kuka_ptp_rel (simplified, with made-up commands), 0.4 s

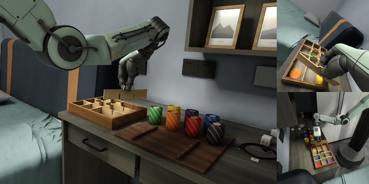R joints 30 41 68 41 -100 -72, 693 -194 154, 3 5 -100, 61 79 6, 0, tips 19 47 149, 31 66 150, 8 65 150, -13 51 68. Torso joints 626. Camera -85 -465 311, 94 27 -21, 29 -96 6

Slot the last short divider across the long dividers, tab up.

PTP_REL {A1 -3.81, A2 4.01, A3 -12.43, A4 -0.09, A5 0.76, A6 -12.56}
SET_middle({middle_x 0.8, middle_y -0.7, middle_z -0.9})
SET_ring({ring_x 0.0, ring_y 1.0, ring_z -0.9})
